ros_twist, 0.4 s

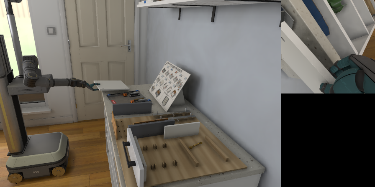R 583 -74 58, 93 18 31, 31 3 -95, 9, tips 13 39 102, 17 61 104, 4 62 105. Base. Camera 522 -1724 627, 23 90 -37, 97 -25 2

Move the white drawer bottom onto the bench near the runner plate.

twist: {linear: {x: 0.000, y: 0.001, z: -0.021}, angular: {x: 0.00, y: 0.03, z: 0.00}}
gripper: {position: 0.000}
thumb: {thumb_x: 0.001, thumb_y: 0.002, thumb_z: -0.003}
index: {index_x: 0.000, index_y: 0.000, index_z: 0.000}
middle: {middle_x: 0.000, middle_y: 0.000, middle_z: 0.000}
cmd_vel: {linear: {x: 0.000, y: 0.000}, angular: {z: 0.000}}
